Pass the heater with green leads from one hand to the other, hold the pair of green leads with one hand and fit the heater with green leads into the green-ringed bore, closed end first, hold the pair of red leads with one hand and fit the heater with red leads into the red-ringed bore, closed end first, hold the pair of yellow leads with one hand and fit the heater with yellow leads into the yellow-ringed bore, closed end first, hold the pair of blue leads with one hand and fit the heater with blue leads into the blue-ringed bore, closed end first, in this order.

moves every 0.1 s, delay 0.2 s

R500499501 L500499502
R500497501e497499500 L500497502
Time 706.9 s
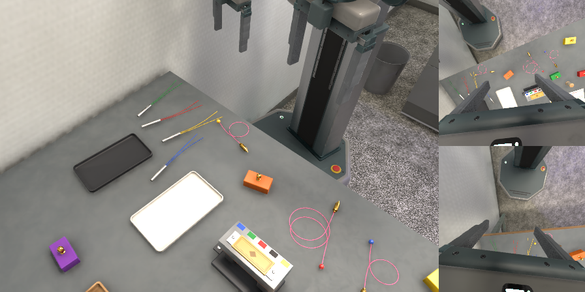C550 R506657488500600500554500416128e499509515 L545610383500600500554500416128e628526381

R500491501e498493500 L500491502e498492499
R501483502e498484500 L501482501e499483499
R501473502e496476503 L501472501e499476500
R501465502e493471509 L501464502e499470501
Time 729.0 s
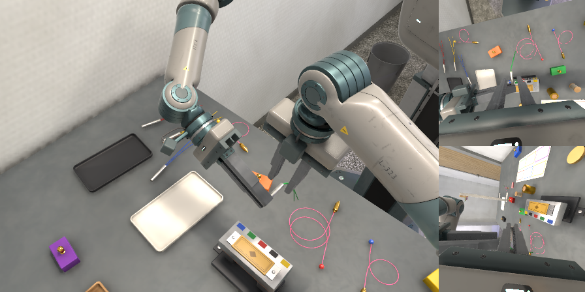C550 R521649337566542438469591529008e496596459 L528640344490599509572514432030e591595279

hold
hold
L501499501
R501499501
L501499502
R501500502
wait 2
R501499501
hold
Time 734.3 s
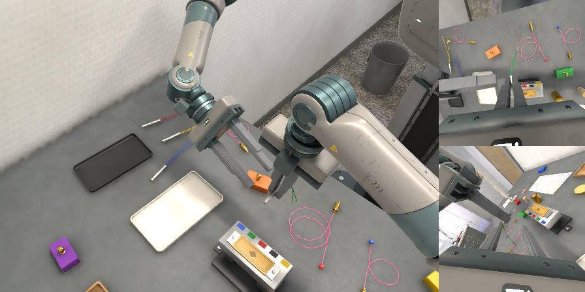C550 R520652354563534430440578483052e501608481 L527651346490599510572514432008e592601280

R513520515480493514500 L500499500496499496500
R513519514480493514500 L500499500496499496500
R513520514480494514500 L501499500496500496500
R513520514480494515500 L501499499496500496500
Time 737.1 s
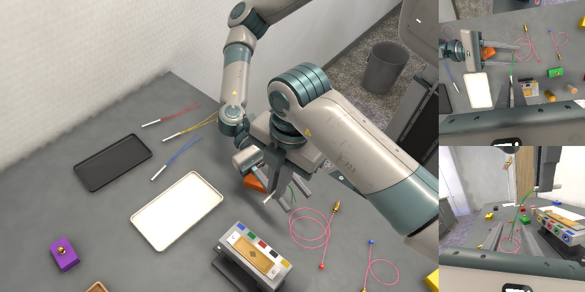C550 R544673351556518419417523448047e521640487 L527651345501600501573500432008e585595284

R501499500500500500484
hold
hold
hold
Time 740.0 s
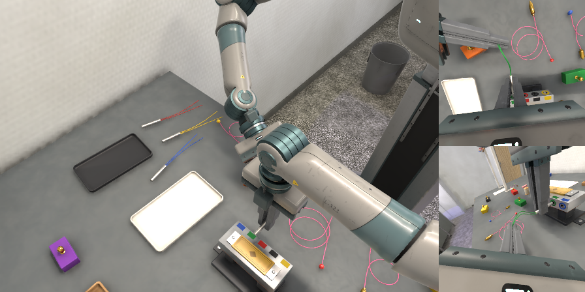C550 R542681360546538419414543471000e511625494 L525681343500600500573500431008e588609287

R498499497 L498500497
R499499497 L499501498
R499499497 L500501497
R498500497 L500500496499500500500
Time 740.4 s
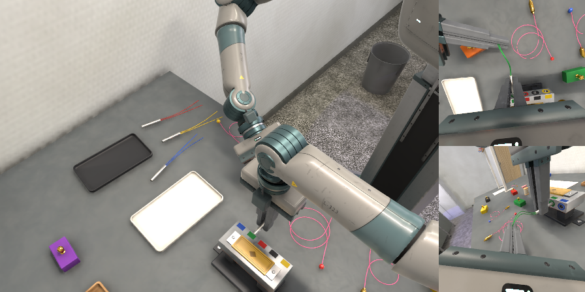C550 R542681359546537419414543471000e511625493 L524681342499600500572500431008e589609287

R498500497 L501499496
R498500497 L500497496
R499499497 L499497498
R499498497 L499496501
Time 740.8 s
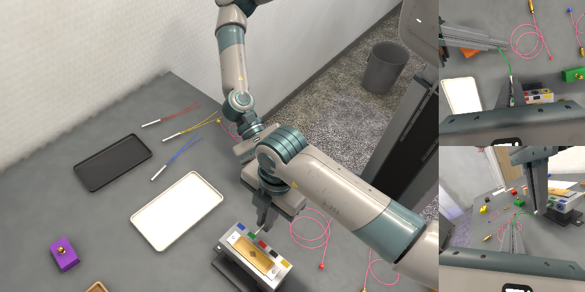C550 R541681359546538419414543471000e511625492 L524681342500600499572500431008e589609287

R499498497 L498497502
R499499497 L498498502
R498499497 L498500502500500501500
L498501501
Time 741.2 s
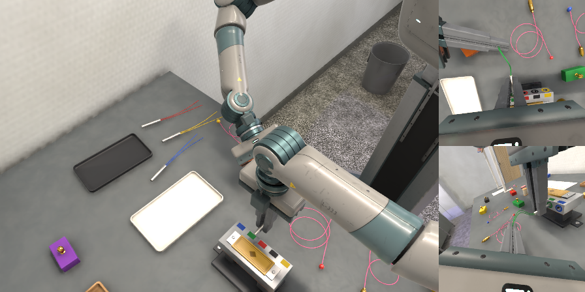C550 R540681357546538419414543471000e511625491 L523681341501600499573499431008e588609287

R498499498 L499501500
R498500498 L499499499
R497500497 L498499497
L496499496
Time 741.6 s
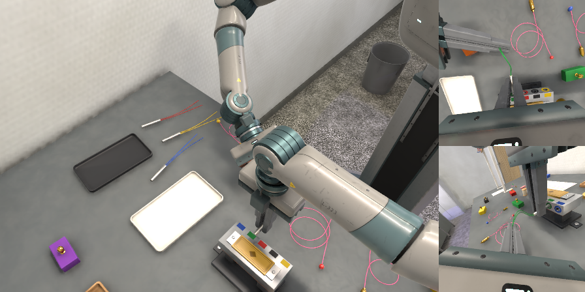C550 R540681357546538419414543471000e511625491 L523681341500600499573499431008e588609287

R498499497 L496499496
L495499496
R498498497 L495499495
R498499497 L494499495
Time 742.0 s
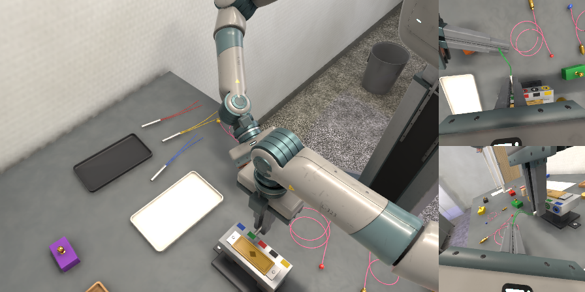C550 R538681356546538419414543471000e510625490 L522681340500600500573500431008e588609287

R498499497 L494499495
R498499497 L494499495
L495499495
hold
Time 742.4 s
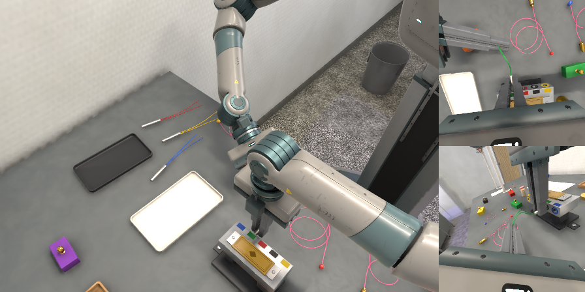C550 R538681355546538419414543471000e510626489 L520681338501600500573500431008e588609287

hold
hold
L501499500500500500500
hold
hold
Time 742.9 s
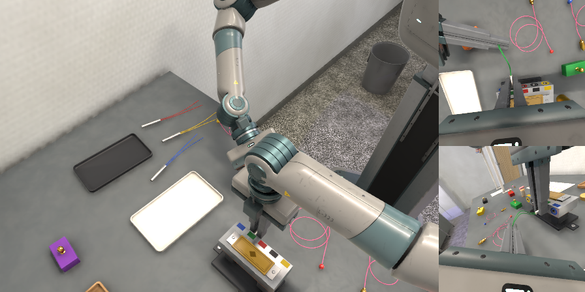C550 R537681355546538419414543471000e510626489 L520681337501600500573500431008e588608287

hold
L502499501500500500510
L502499501500500500509
hold
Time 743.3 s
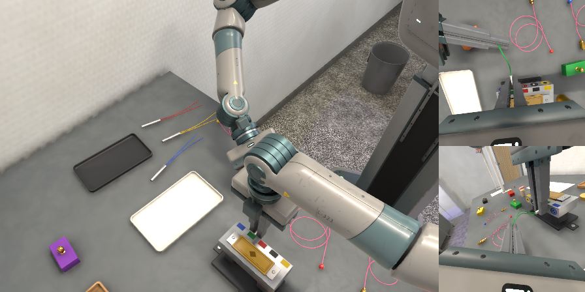C550 R537681354546538419414543471000e510625489 L520681337501600500573500431008e588608287

hold
hold
L505499505499500501500
L510498511
L515497516499500502500
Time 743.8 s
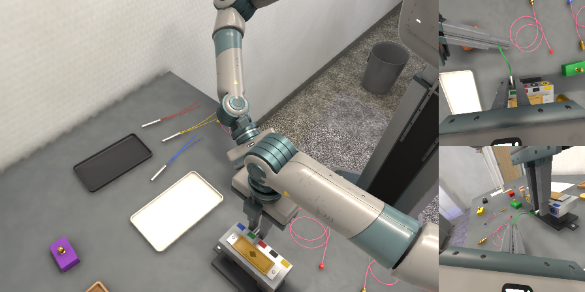C550 R537681355546538419414543471000e510625489 L520681338501600500573499431017e588608287

L518497519
L515497515
L510498510
L506498505
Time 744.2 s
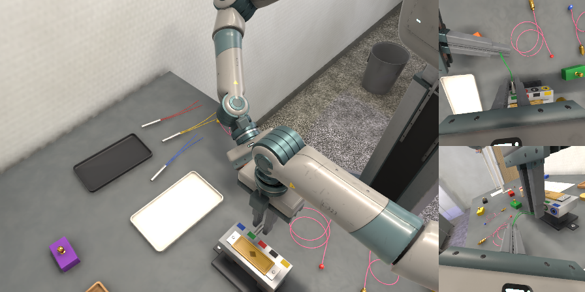C550 R537681355546538419414543471000e510626489 L524681342499600499573500431017e589610287

L503499503
hold
L502499501
R501499500 L502499501500500500490
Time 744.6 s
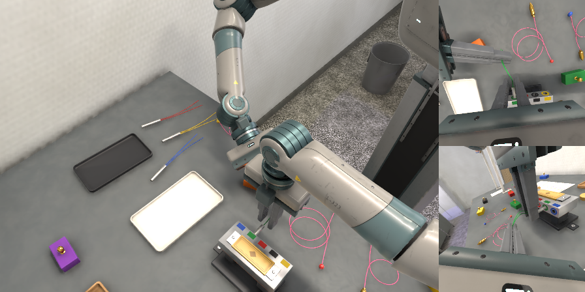C550 R537681355546538419414543471000e510626489 L525680344499600499573500431017e589610287

L501499500
hold
hold
R500499499 L500499499
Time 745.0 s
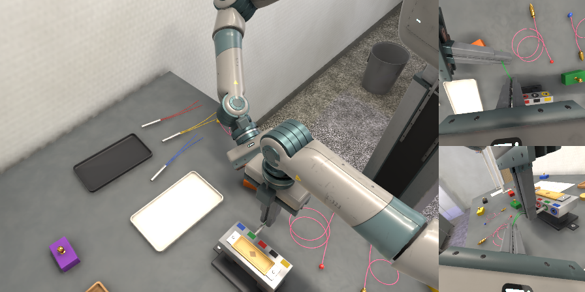C550 R537681355546538419414543471000e510626489 L526681344499600499573500431004e589610287

R498499497 L498499497
R495499493500500499500 L495499493
R491499489 L491499490
R489499487 L489499487
R488500487 L488499487
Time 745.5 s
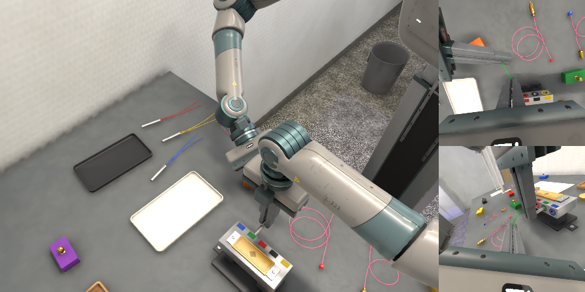C550 R536681353546537419415544471000e510626487 L524680343499600499573500431004e589610287

R490499488 L489499488
R493499491 L491499490
R496499495 L494499492
L496499495
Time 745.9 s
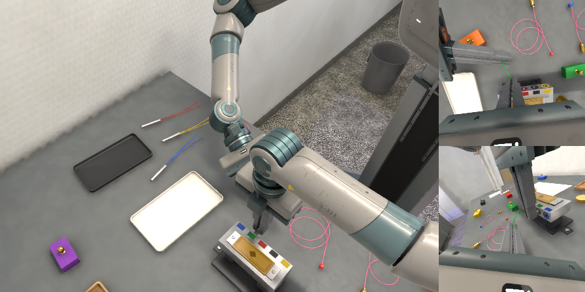C550 R532681349546537420415544471000e510627483 L520680339499600499573500431004e588609287

L498499497
L499499498
hold
hold
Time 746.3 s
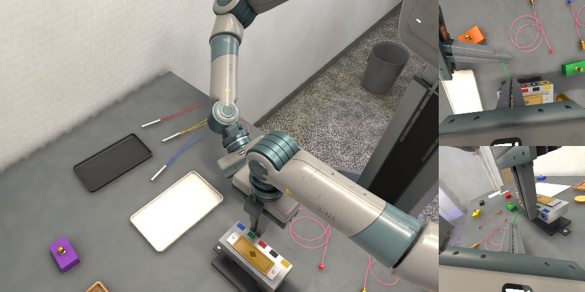C550 R532681349546537419415544471000e510627482 L520680338499600499573500431004e588609287

hold
R498498503500500500526
R495495508500500500533
R489491517
R482487525501501500506
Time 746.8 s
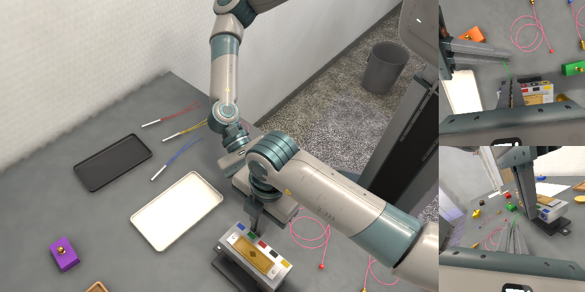C550 R531681349546537419415544471034e510627483 L520680338500600500573500431004e588609287

R474485533503502500500
R468485538505504500500
R463488541509507500500 L499498498
R460492543513510499500 L499496498500500501514
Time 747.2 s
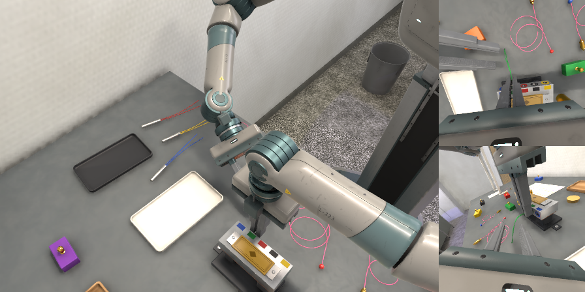C550 R524677358545539419414545474040e509622491 L520680338500600500573500431004e588609287

R457496543517513499500e485450526 L500490499
R456498543519515499496e485446522 L501482500
R455499543520516499500e485443518 L504471503
R456499544520516499500 L505462506501499500500
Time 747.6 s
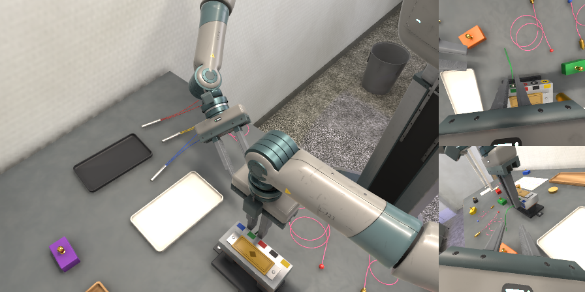C550 R513675369537549421413548489039e506612499 L519679337499600500573500431018e588608287

R456500544520516499500 L505458510504496500500e496481495
R456500544521516500500 L505462516507494499506
R455500545521516500500 L504472522511490499500
R455499545521516500497 L504482527515487499505
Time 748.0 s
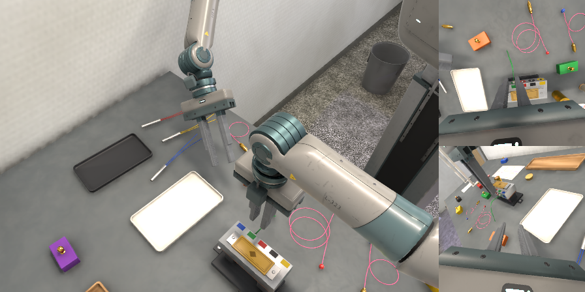C550 R497676384523566429414548517036e501591505 L520667340499600502575503433023e587603285

R455499546521516499500 L503491531517484499500
R456499546521517499496 L503495533519483500505
R456499546522517499500e494462491 L502496534519482500500
R457499546522516500500e494469490 L502498534519482500504
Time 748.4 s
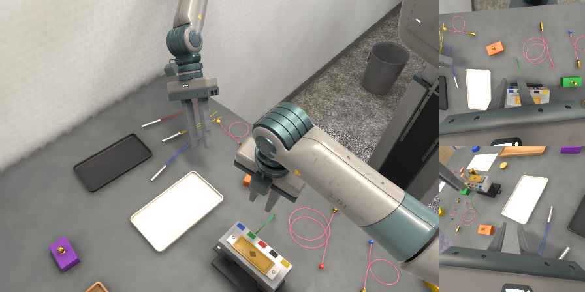C550 R483676398513580442420543541032e500578507 L521663349498598518584511447033e589605284

R457498546522516500500e496478491 L502497533519482500500
R457498546521516499500e497487492 L502497531520482499504
R457499546521517499500e496492489 L504498526520483499500
R458501546521516499500 L507500520520482500504
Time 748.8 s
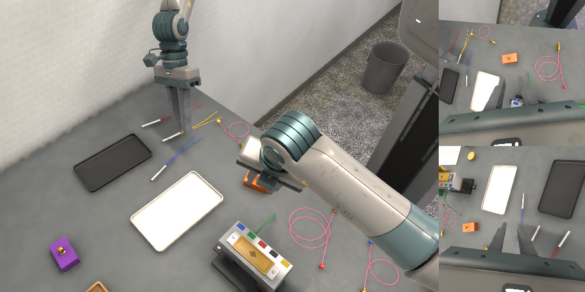C550 R470676412505591459429532563032e499570505 L521662359493593537592520467041e593612284

R460505545521516500500e494500483 L512501511520482500500
R463511543521516500500e492505477 L517503502520482500504
R467518539520516500500e491510472 L520503495520482500500
R471523534519514500500 L521504491519482500503
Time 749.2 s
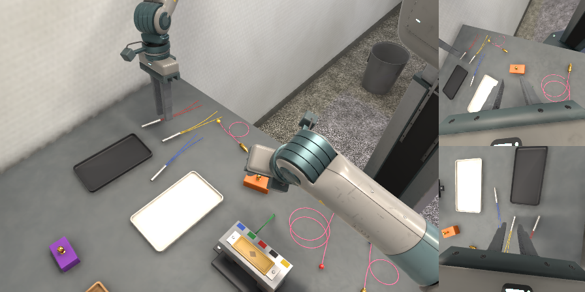C550 R458677425501597477440519578032e498568503 L523663364486585551596524487049e600619283

R478522527516512500500 L522504490519483500500
R485519520512509500500e494517476 L522504489519483500500
R491512512 L522505488520483500500
L522504488520482500505
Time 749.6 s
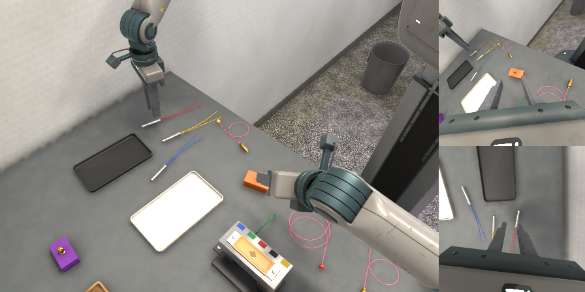C550 R448684436500600497454503589032e496572494 L530664361474572565596524513052e621628277

R499502503 L521505488520482500500
R501500501501500500500 L521504488519482499503
L521504487519482499500
R501499500 L521504486519482500500
